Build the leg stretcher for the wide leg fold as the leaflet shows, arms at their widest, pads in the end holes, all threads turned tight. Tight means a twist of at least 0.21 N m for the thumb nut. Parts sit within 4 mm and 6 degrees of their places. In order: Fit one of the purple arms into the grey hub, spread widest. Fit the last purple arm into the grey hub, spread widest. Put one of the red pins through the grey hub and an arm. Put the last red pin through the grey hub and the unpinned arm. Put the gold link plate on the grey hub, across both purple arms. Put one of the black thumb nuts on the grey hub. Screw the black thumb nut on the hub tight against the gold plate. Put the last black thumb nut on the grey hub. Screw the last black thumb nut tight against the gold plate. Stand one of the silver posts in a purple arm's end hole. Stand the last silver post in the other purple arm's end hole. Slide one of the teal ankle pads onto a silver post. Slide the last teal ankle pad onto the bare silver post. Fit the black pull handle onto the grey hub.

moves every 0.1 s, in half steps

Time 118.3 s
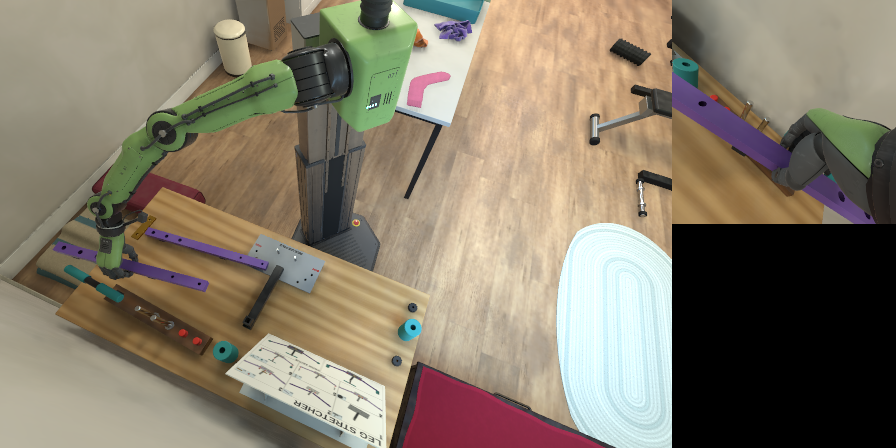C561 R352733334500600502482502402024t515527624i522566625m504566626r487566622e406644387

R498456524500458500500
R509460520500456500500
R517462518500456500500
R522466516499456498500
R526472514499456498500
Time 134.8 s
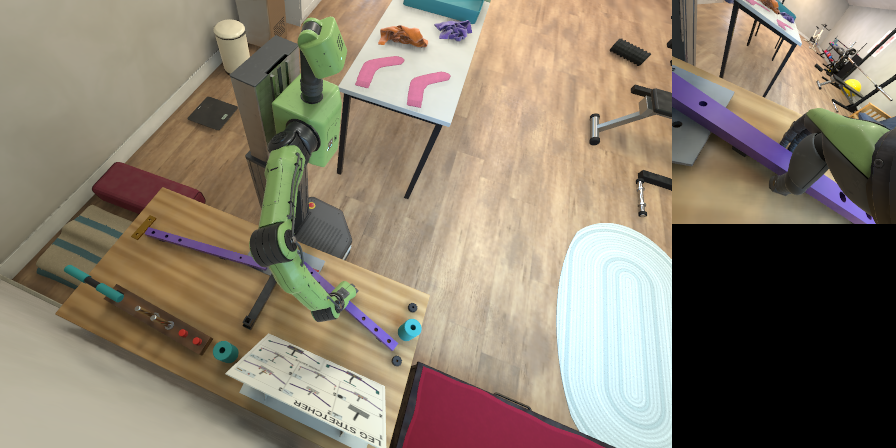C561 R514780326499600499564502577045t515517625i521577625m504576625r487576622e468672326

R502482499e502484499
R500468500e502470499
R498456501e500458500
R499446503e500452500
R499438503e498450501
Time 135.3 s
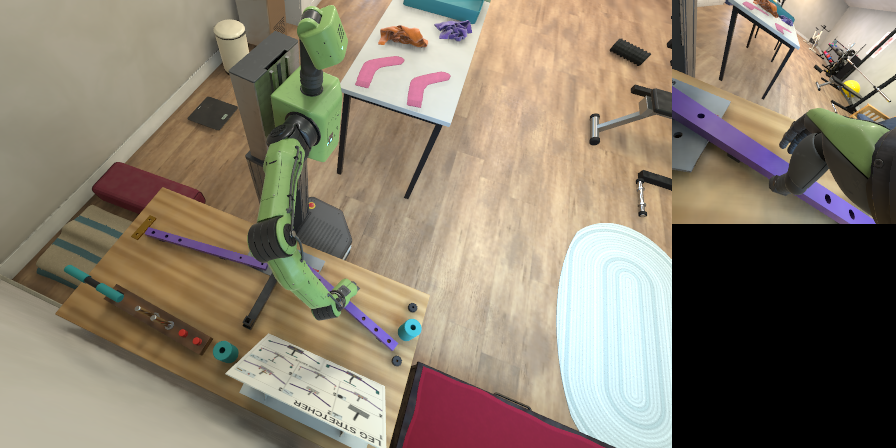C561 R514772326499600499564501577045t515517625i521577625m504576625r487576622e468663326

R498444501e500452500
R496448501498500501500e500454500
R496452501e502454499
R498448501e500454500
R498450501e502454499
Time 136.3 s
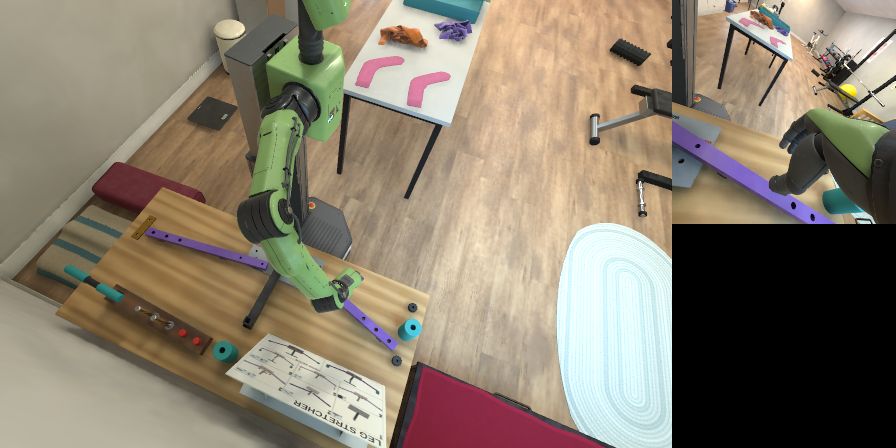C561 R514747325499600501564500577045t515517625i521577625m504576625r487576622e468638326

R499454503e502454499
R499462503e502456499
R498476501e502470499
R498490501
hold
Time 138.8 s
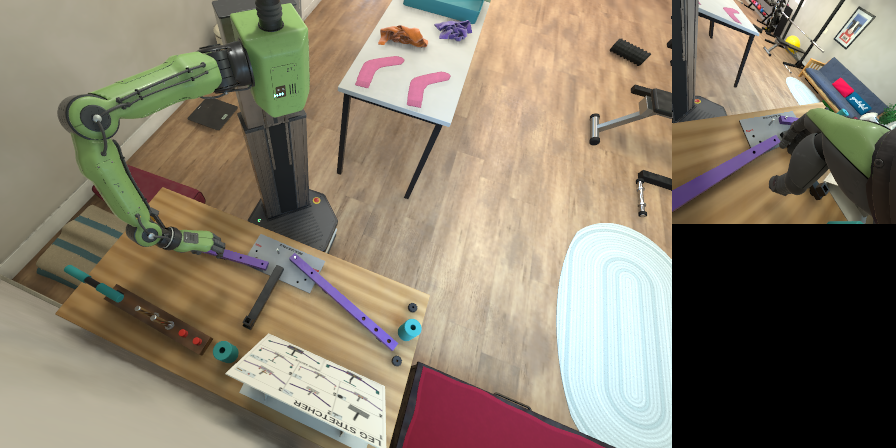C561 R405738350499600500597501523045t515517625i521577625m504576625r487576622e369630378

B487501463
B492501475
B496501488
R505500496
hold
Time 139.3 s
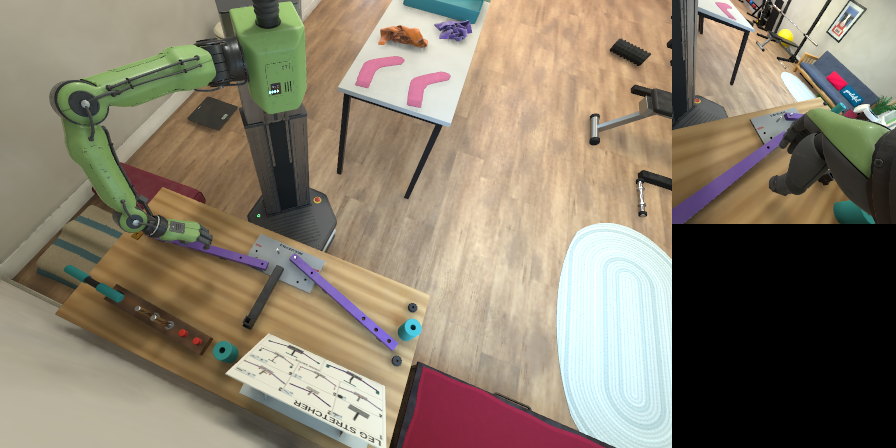C561 R394738358499600500599501515045t515517625i521577625m504576625r487576622e360630389

hold
hold
hold
hold
R500500500
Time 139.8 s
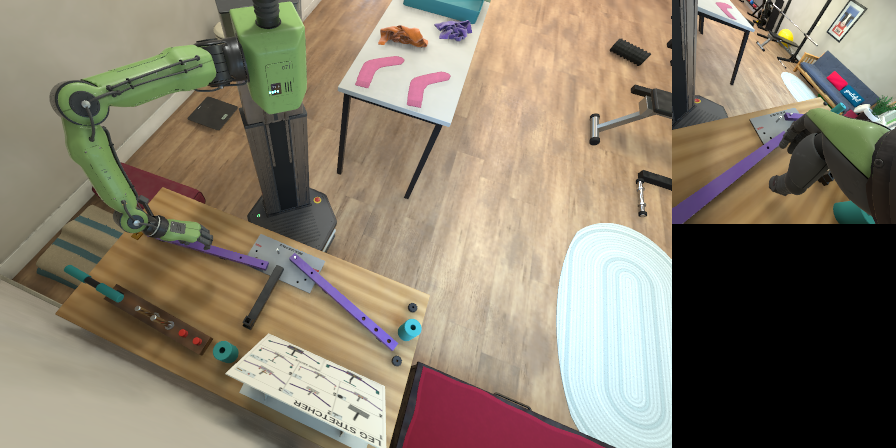C561 R395738358499600500599501515045t515517625i521577625m504576625r487576622e361630388

hold
hold
R501508502500516500500t500497500i500503500m500503500r500503500
R499516504498534501500
R498526507497556499500r500503500
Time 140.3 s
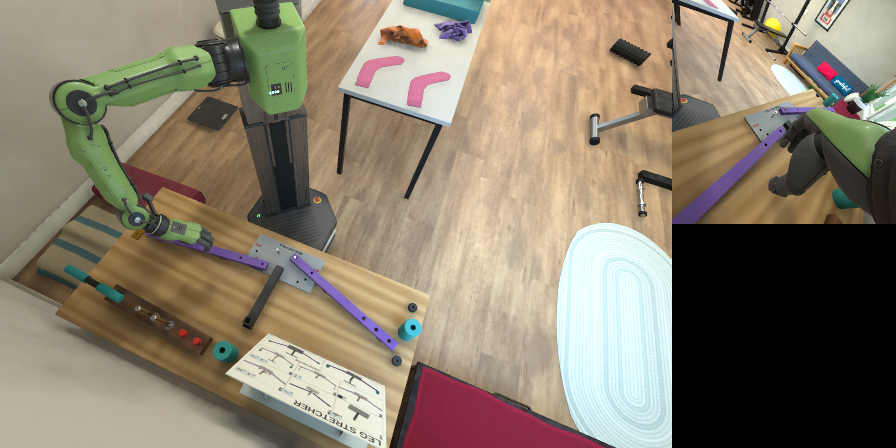C561 R395740358499600500600501499049t515515625i521579625m504579625r487579622e358631391

R497530510497570497500
R497534510498578494500
R495534510497580492500
R493532511495580491500
R492530513494578489500
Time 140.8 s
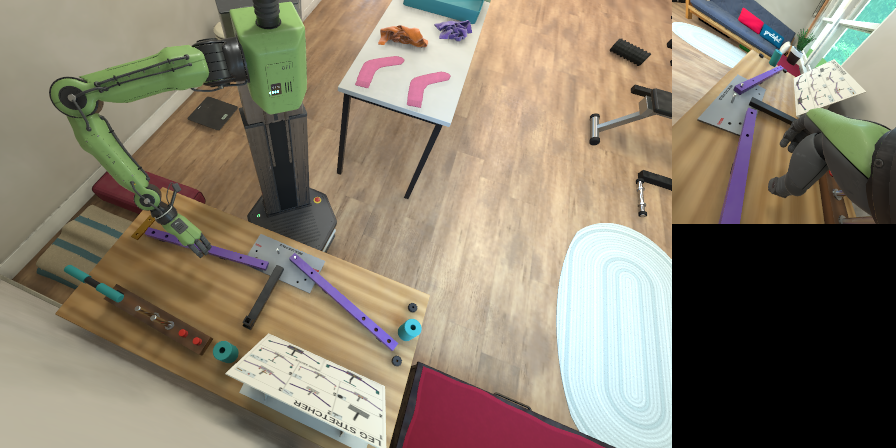C561 R393749361504600496575495434050t515514625i521579625m504579625r487580621e343644409

R489528516494578489500
R487528519494580489500
R487530519493580492500
R488532521496578493500
R487536523499576498500
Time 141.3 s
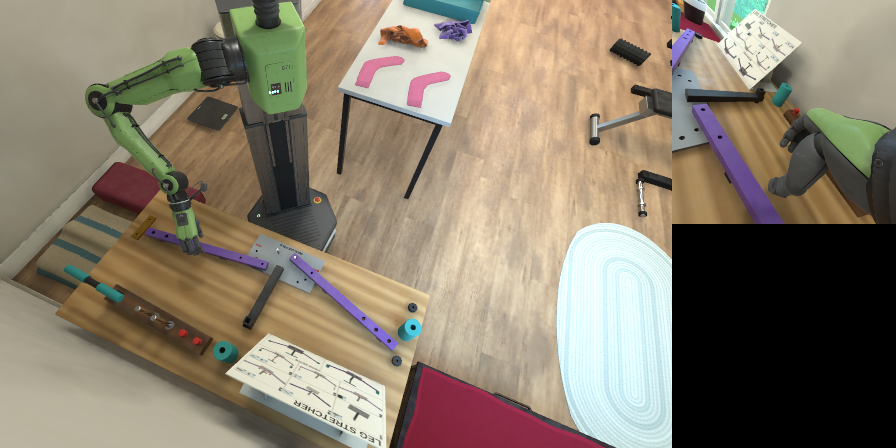C561 R390756365507599488513487402050t515514625i521579625m504579625r487580621e337671437

R489540523505570503500
R494544519510558505500
R497544516513544506500
R497542510513524506500
R497536505508510504500
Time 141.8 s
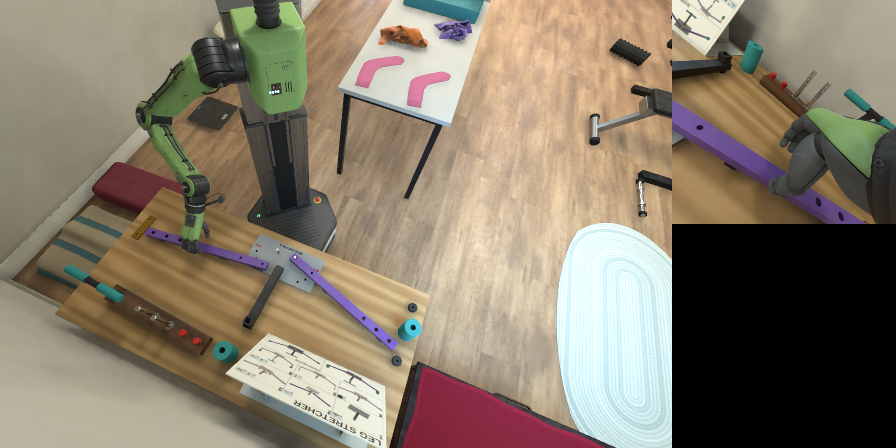C561 R388767370499600495475495403050t515514625i521579625m504579625r487580621e352700454

R498522501
hold
R500500500500500500500
hold
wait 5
R500512500
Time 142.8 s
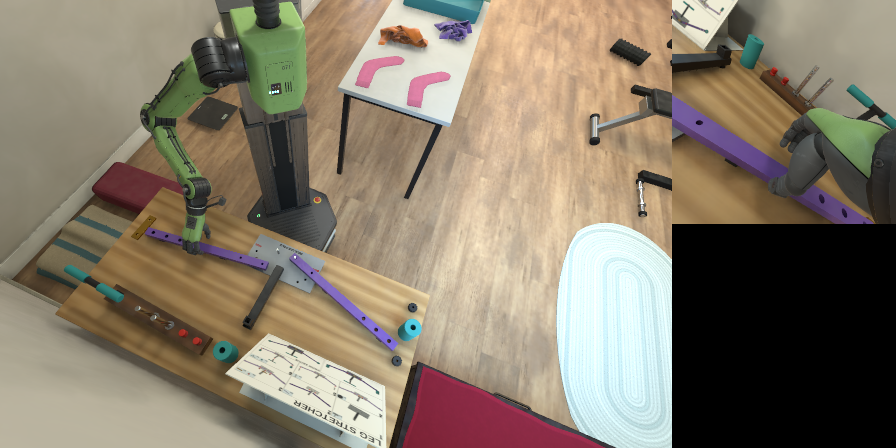C561 R388769370499600496474496404050t515514625i521579625m504579625r487580621e354702455

R500526500502500499500
R500534500504500499500
R500536500
R499534498502500499500
R500528500502500499500
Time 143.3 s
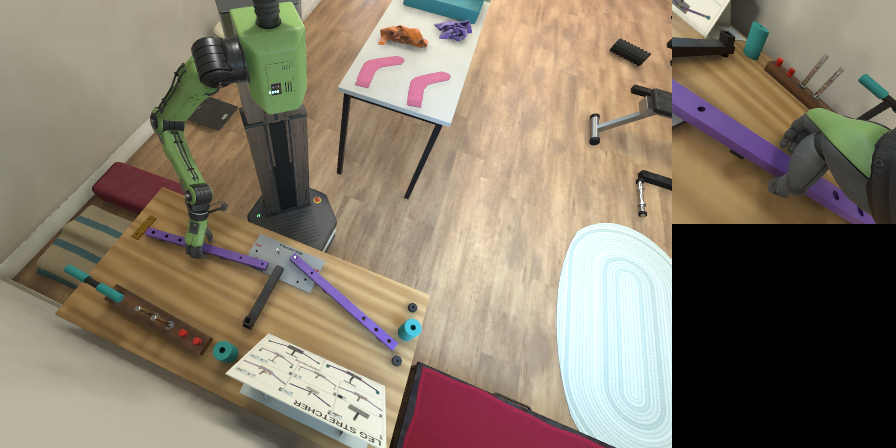C561 R388777370500600498474498403050t515514625i521579625m504579625r487580621e359707456

R500516500
hold
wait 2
R500500500t500506500i500495500m500495500r500495500
hold
Rt500506500i500495500r500495500
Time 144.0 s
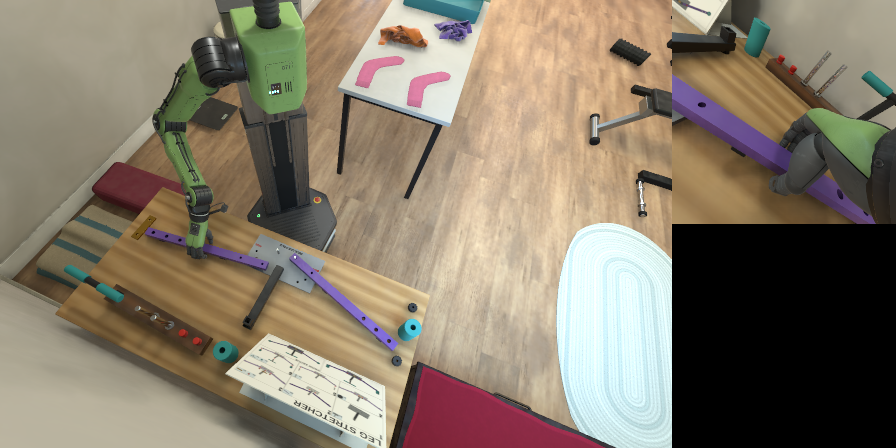C561 R388779370500600499474499403045t515517625i521577625m504577625r487578622e360708457

Rt500505500i500495500m500495500r500495500
Rt500505500i500495500r500495500
Rt500505500i500495500m500496500r500495500
Rt500505500i500495500m500495500r500495500
Rt500505499i500495500r500495500
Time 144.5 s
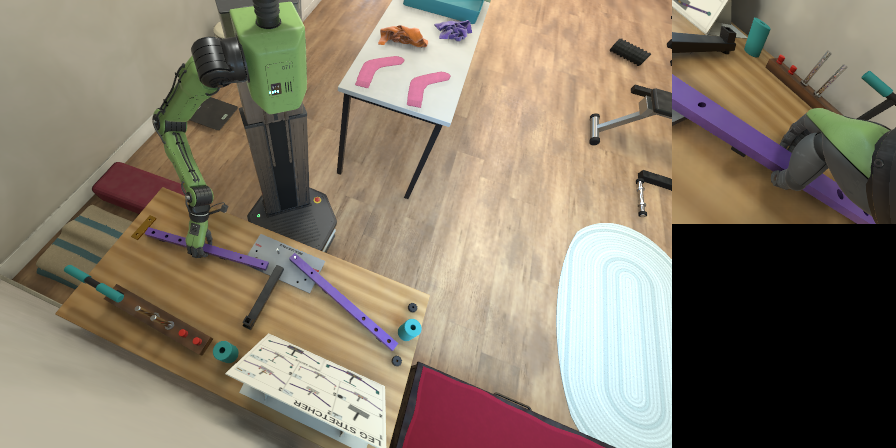C561 R388779370500600499474499403029t515525625i521569625m504570625r487569622e360708457

Rt500506500i499500500m500495500r500495500
Rt501507498i499497499m500499499r500499500
Rt502520494i499489497m500496498r501497499
Rt504532487i500482494m500492496r501494498
R500490500t504534486i500480494m500490497
R500474500498500501500m500490497
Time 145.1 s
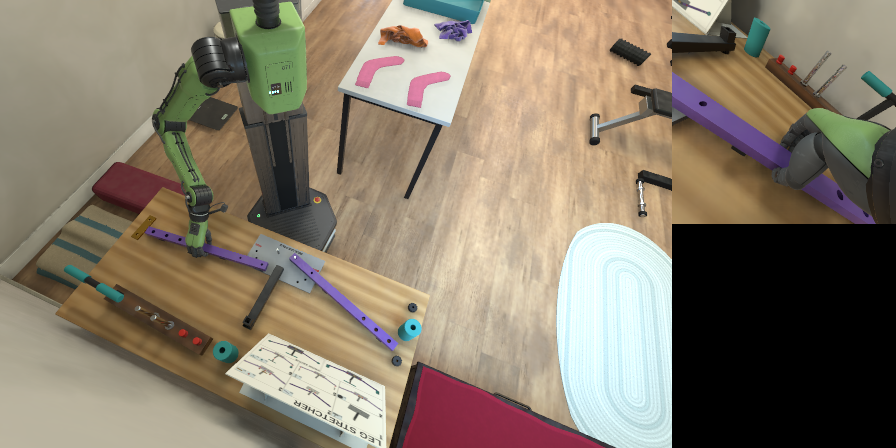C561 R388779370500600499474499403024t516529624i522568625m504568625r488567622e360708457

R502458499496500501500i499480493
R503452501496500501500t502533486
R506450504496502501500t501533486
R512452511
R529460518500496500500
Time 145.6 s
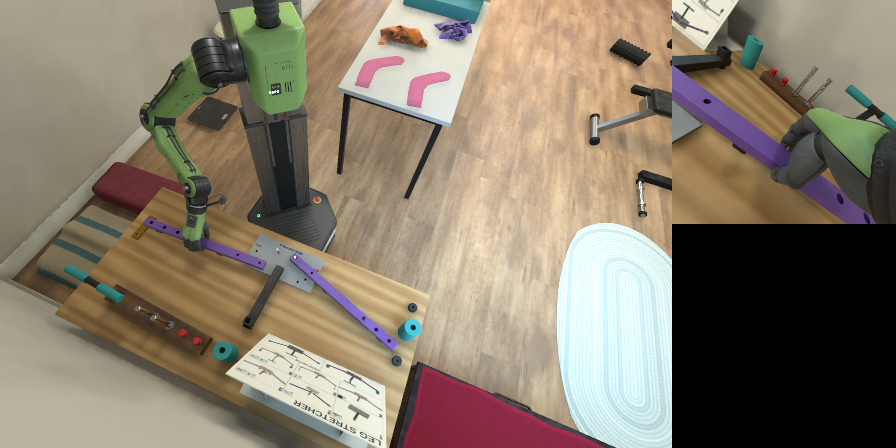C561 R389768371499600496473496404024t517528624i522568625m504567625r488566621e353702455

R551470525502486499500
R556478523500476500500
R544486512494470502500
R524498502494474500500
R510512499496484499500t500533486
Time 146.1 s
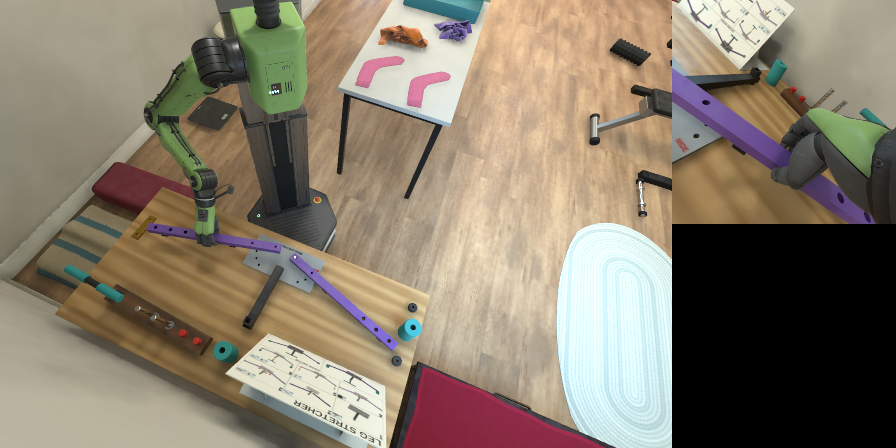C561 R399764374499600494492494401024t517528624i521567625m504567625r488566621e355703459

R502516499
R503510501
hold
hold
hold
hold
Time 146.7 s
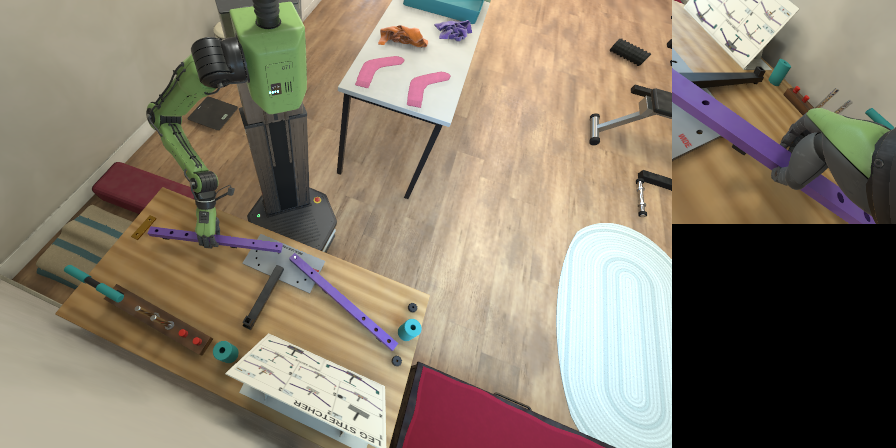C561 R399766374500600493495493400024t516528624i521567625m504567625r488567622e356704460

hold
Rt499533486
hold
hold
R501498502500498500500
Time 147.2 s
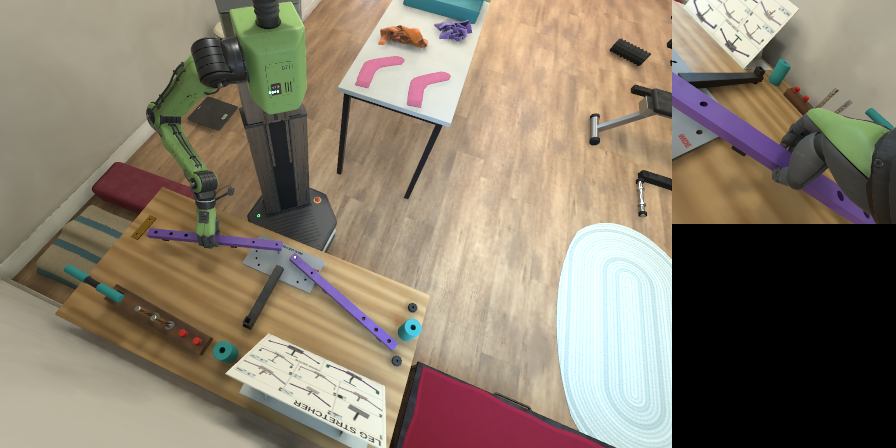C561 R399766374500600493495493400024t515528624i521567625m504567625r488567622e356704460

R501498502498496501500
hold
hold
hold
hold
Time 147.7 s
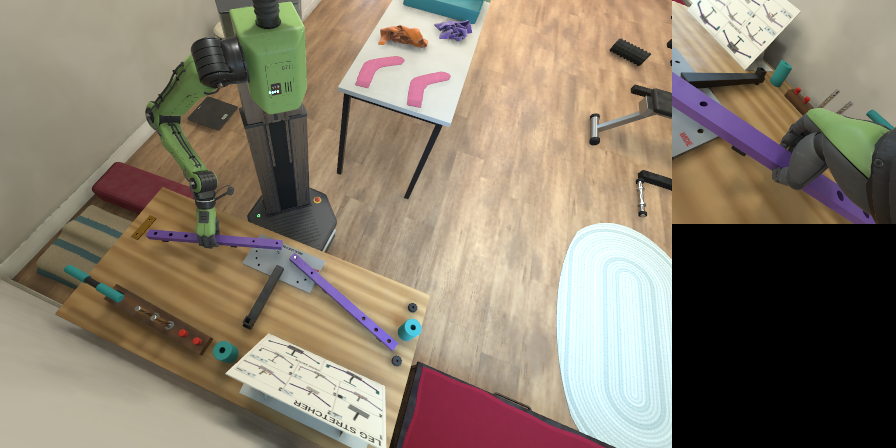C561 R399767374500600493496493400024t515528624i521567625m504567625r488567622e356704460

hold
R501496502500502500500
R501496502501506497500
hold
hold
hold
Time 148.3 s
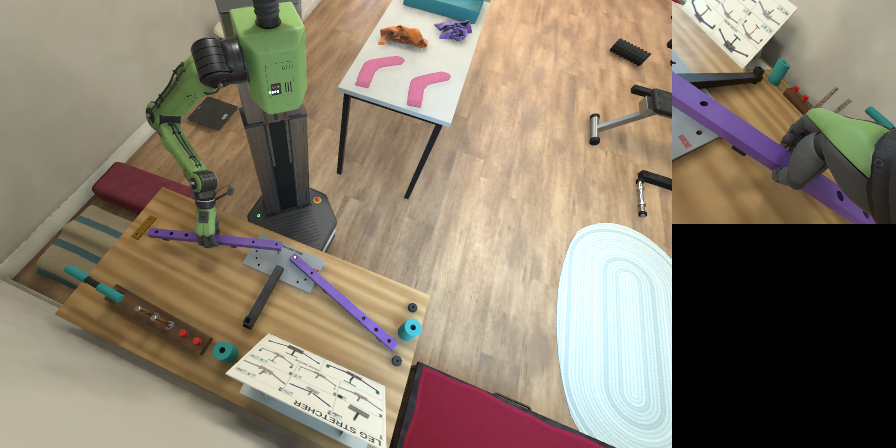C561 R399767374501600493494494400024t515528624i521567625m504567625r488567622e356704460

hold
hold
hold
hold
R502502499501500502500
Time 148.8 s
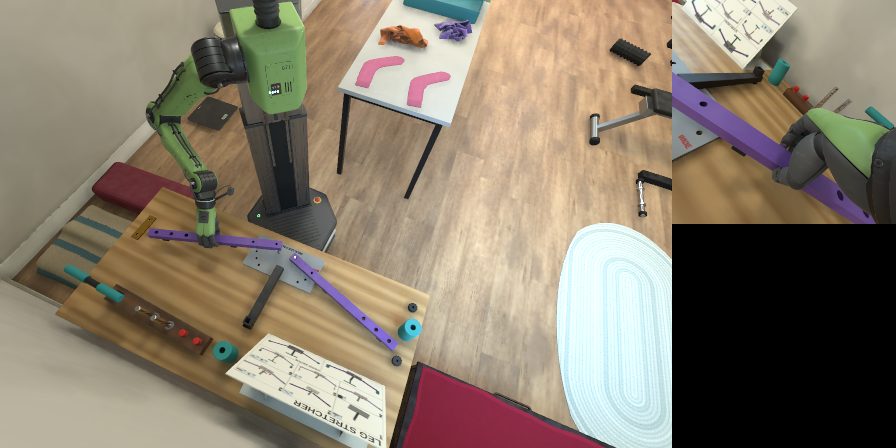C561 R399767374501600493494494400024t515528624i521567625m504567625r488567622e356704460

R502508499
R502510499503502501500
R500512500
R500518500
R500526500503500501500
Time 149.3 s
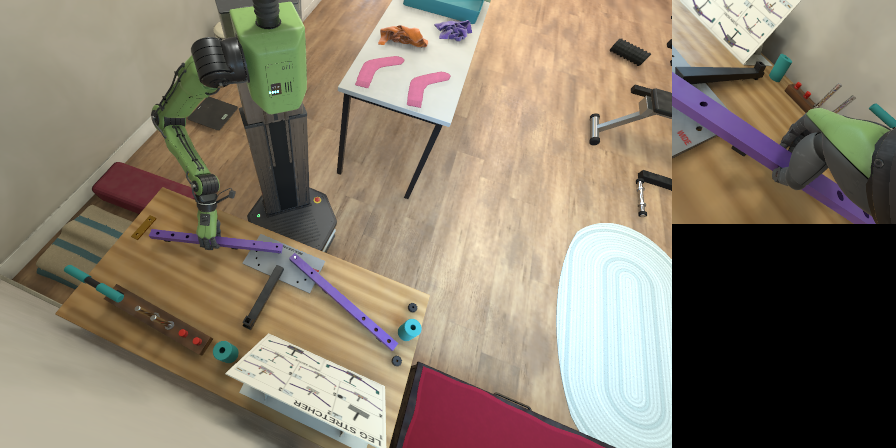C561 R400770374500600495493495400024t515528624i521567625m504567625r488567622e359707461

R500530500m501490496r500494498
R502530499502500499500
R500528500
R500524500502500499500
R500514500
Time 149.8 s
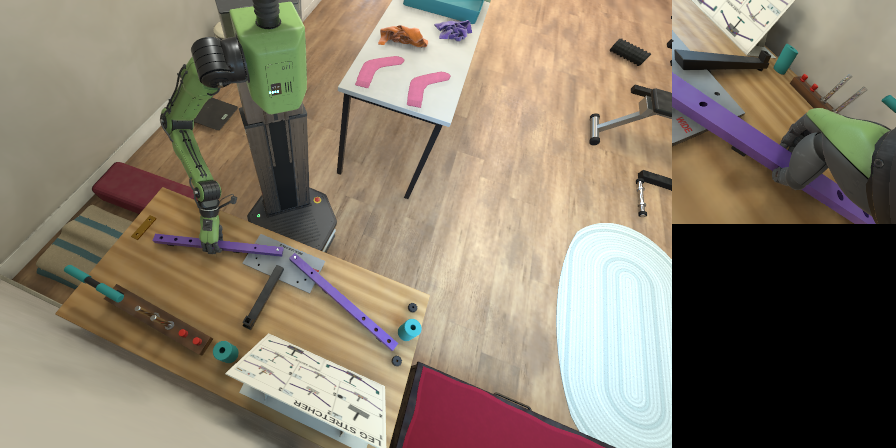C561 R399779374500600497493497400024t515528624i521567625m504567625r487567622e365711462

hold
R501498502
hold
hold
R500500500t500517495i499490497m500495498r500497499
Rt499500500i500499500m500499500r500499500
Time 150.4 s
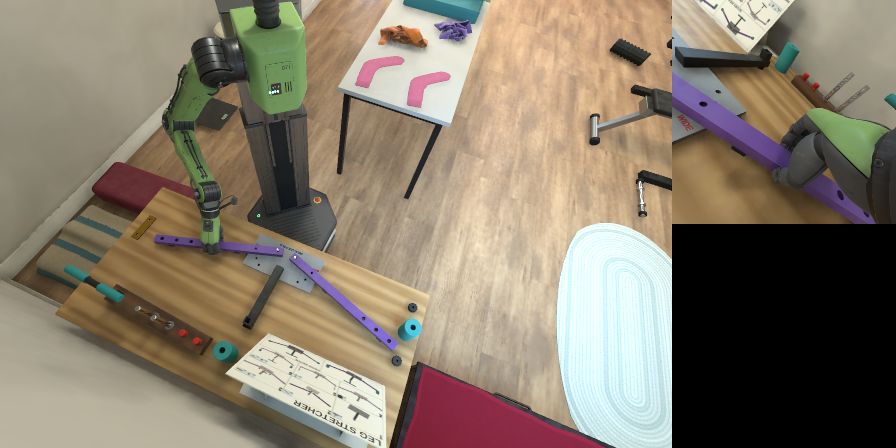C561 R400779374500600497493497400025t515528624i521568625m504568625r487568622e365712462

Rt500499500i500501500m500501500r500501500
Rt500498500i500503500m500503500r500503500
Rt500497500i500504500m500504500r500504500
Rt500491500i500508500m500508500r500508500
R500500500t500491500m500506500
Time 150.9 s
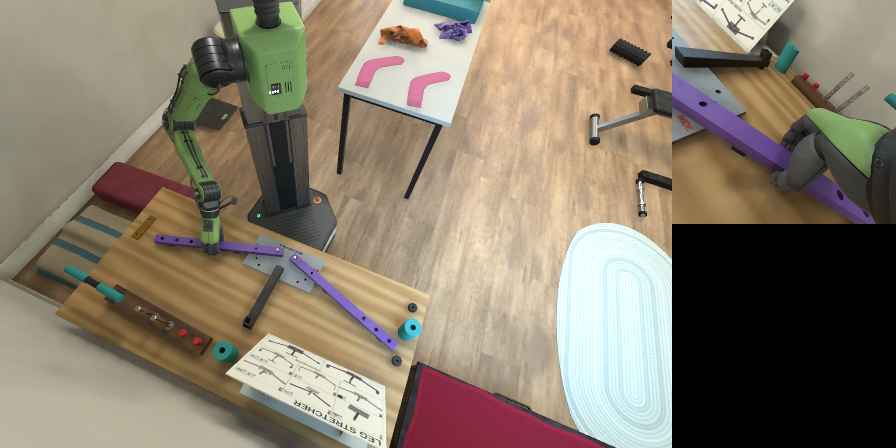C561 R400779374500600497493497400039t515521625i521574625m504574625r487574622e365712462

Rt500494500i500503500
hold
hold
R500490500
R500474500498500501500
R501462502
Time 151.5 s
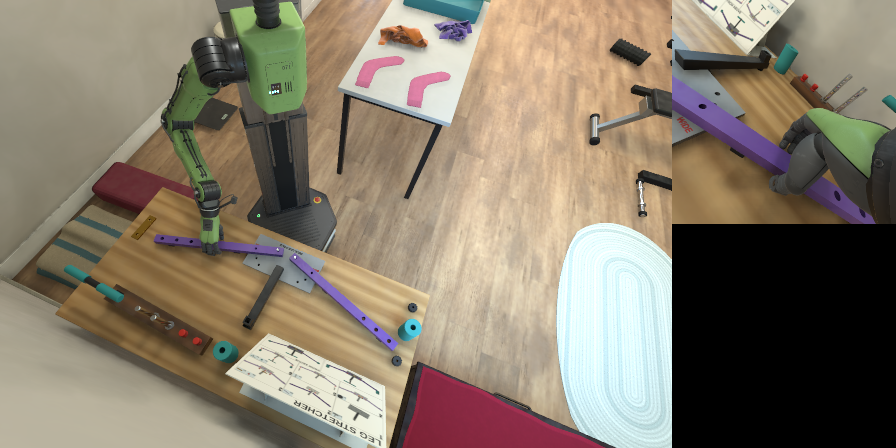C561 R400778374500600497493497400044t515517625i521576625m504577625r487577622e364711462

R501458502496500501500
R500468500
R500484500
hold
R503500501
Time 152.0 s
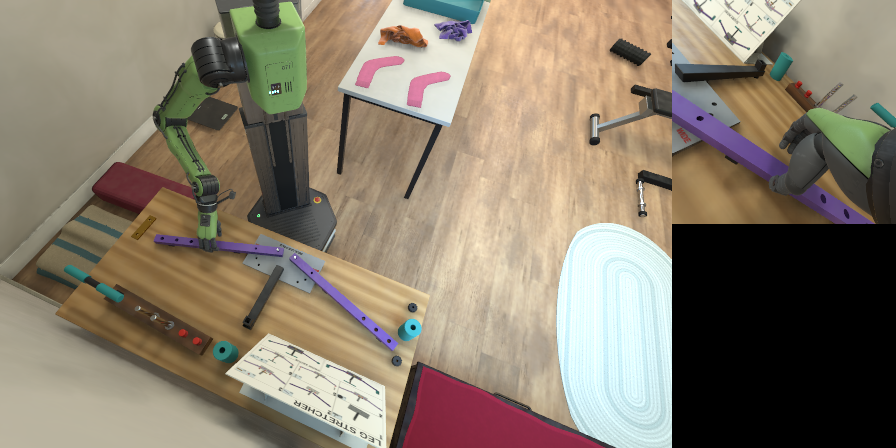C561 R399771374499600495493495400044t515517625i521576625m504577625r487577622e360708461

hold
Rt500499500i499502500m500499500
Rt500493501i498509502m500491497r501494498
Rt500483501i496518501m501475480r501477487
Rt500476499i495525498m502469459r502466467
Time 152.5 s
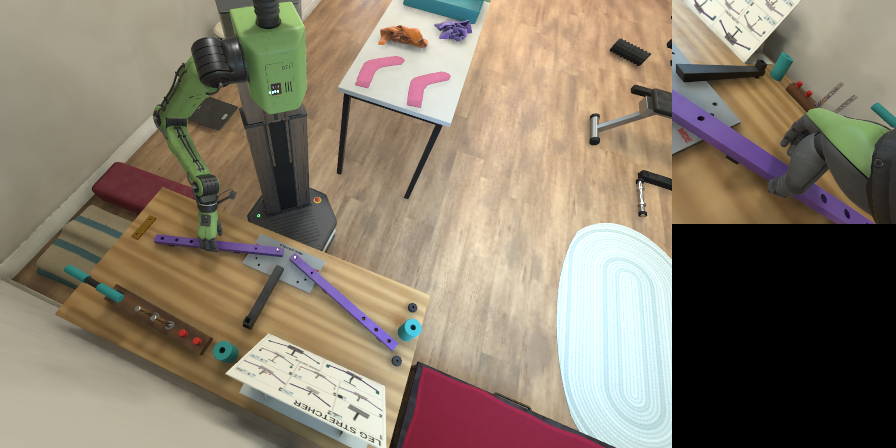C561 R400771374499600495493495400050t515510626i519585627m504565620r488568618e360708461

Rt501478498i496520497m502479460r502471453
Ri498512497m501491474r502488461
Rm500499488r501497478
Rm500500493r500500492
Rt500499500r500500496
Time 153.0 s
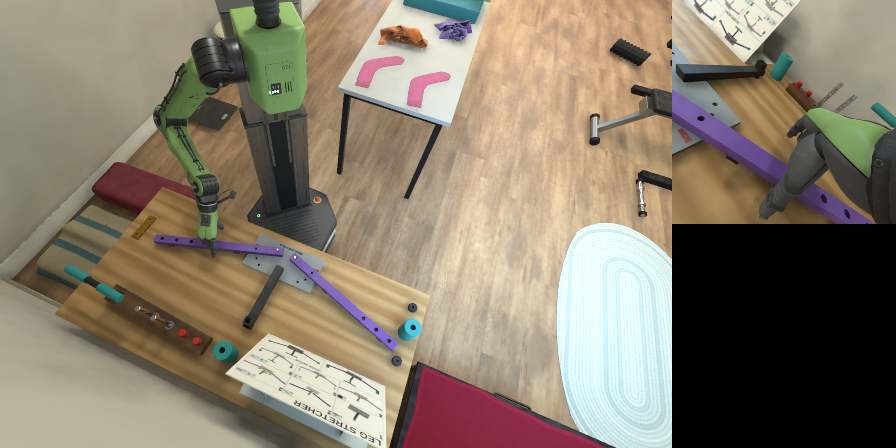C561 R400771374499600495493495400071t515489623i515605624m506544576r490540568e360708461

Rr500500498
hold
R501496491499498503500t500512502i500486502
R501490472496492506500t500513501i500482502
R505482447492488513500t500514501i500484501
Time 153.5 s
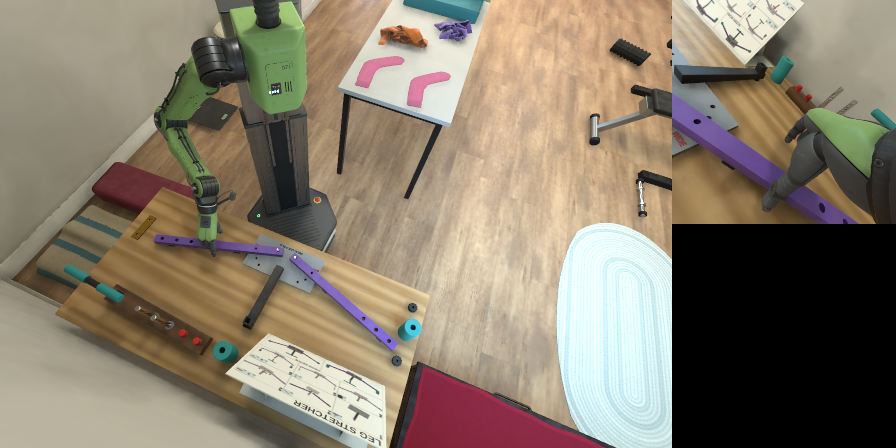C561 R400770370497600493497493400055t515498624i516591626m506544574r490540566e361708459

R507476422490482520500i500488500
R509474402489480525500i500488500
R510474393489480525500i499488500
R511476389489480525500t499502498i499490500
R510478387492480526500t500508499i500495500
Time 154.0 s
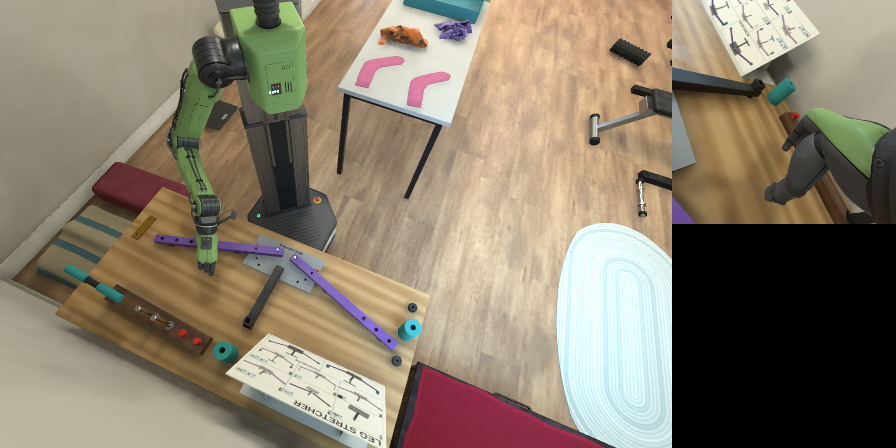C561 R402763344478596482517485402038t515506625i515574626m506544574r490540566e372717444

R510482387494480525500t500510500i500497500
R510484387494478527500t500511500
R508484387496478527500t500501500i500497500
R508486387499478528500t500511498i501487497m500500498r500500498
R509488389499476528500t500504500i500499500m500499500r500500501
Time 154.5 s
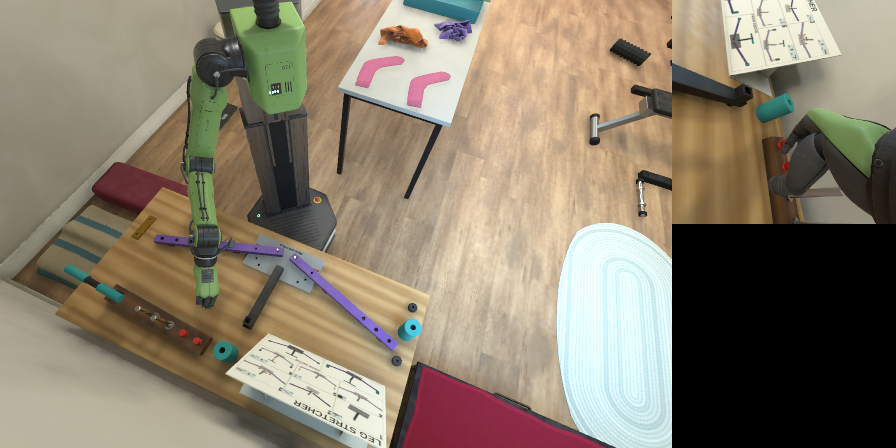C561 R404760314460588474538490408021t515519624i516566624m506544573r490540565e389720421

R507492390499476528500t500505500i500503500m500500501r500500501
R504498399500478525500r500500501
R501506417501482521500t500501500
R498514439501486516500
R493520462501492510500
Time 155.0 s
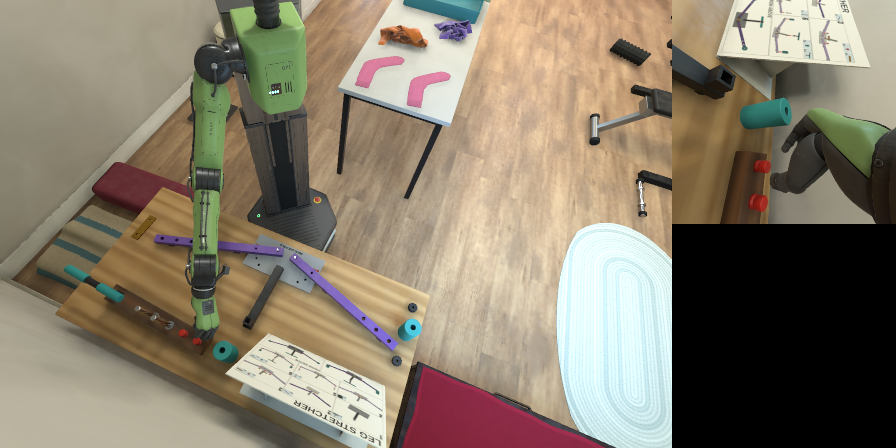C561 R405760292449579467554499416022t515521624i515572625m506544575r490540566e403712400

R492522477499496504500
R490522491
R494516496
R496510499500500500500
hold
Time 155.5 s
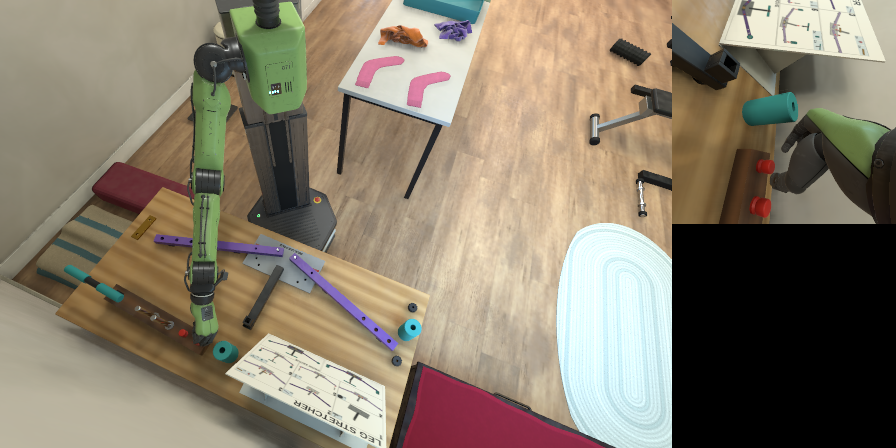C561 R403765289449579466555500416022t515521624i515572625m506544575r490540566e405709395

R500500500
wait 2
R495510497
R492520494
R491524492
R492522494
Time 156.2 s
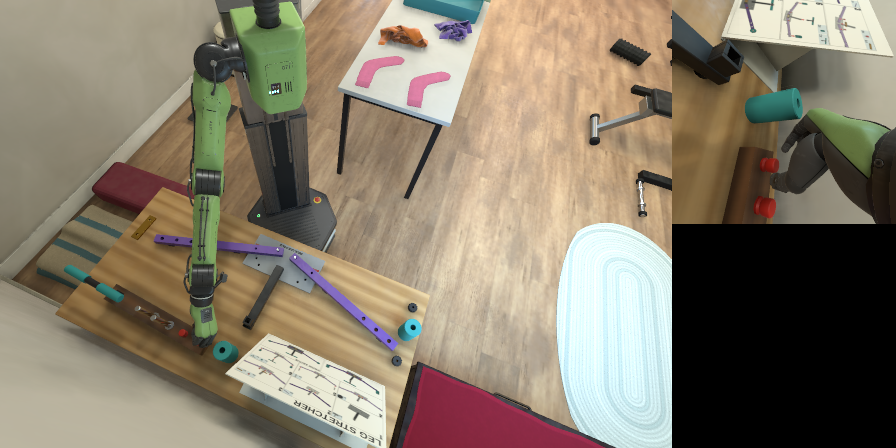C561 R402767288449579466555500416022t515521624i515572625m506544575r490540566e406707393

R492520494
R492518496
R492516496
R495512497
R497506499
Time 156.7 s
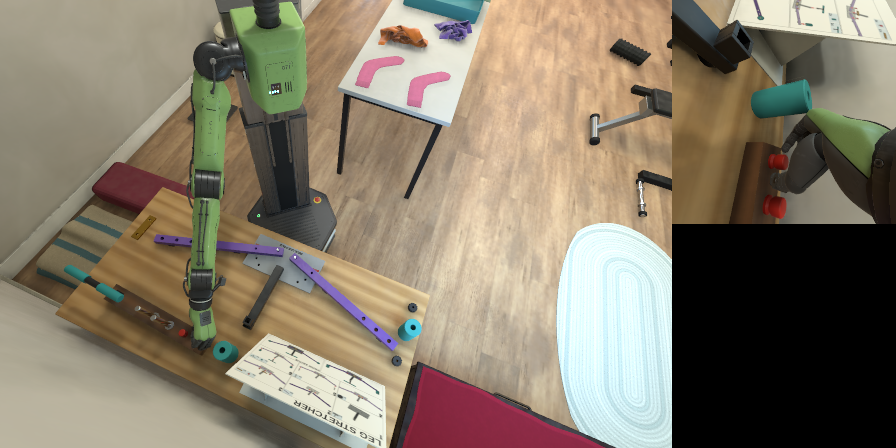C561 R400772287448579466555500416022t515521624i515572625m506544575r490540566e408703389

R500502500
hold
hold
Rt500504500i500497500
Rt500505500i500496500
hold
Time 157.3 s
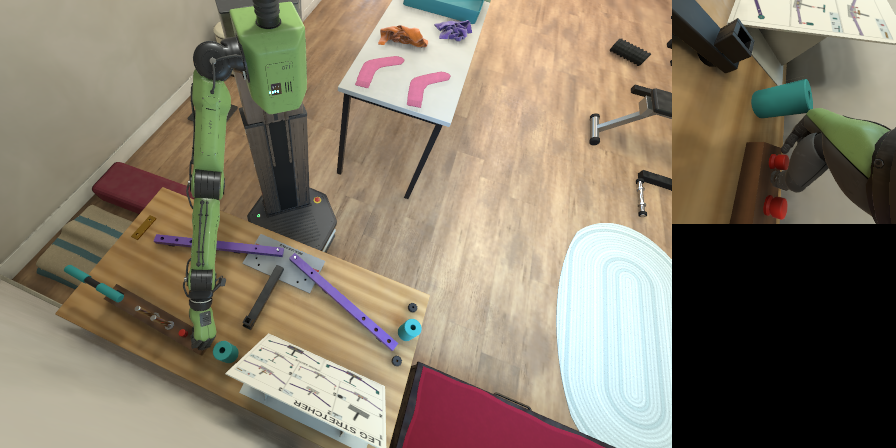C561 R400773287448579466555500416018t515524624i516570625m506544575r490540566e408703389

Rt500504500i500496500
Rt500503500i500496500
Rt499503500i499496500
Rt500503500i500496500
Rt500504500i500496500
Rt500504500i500495500
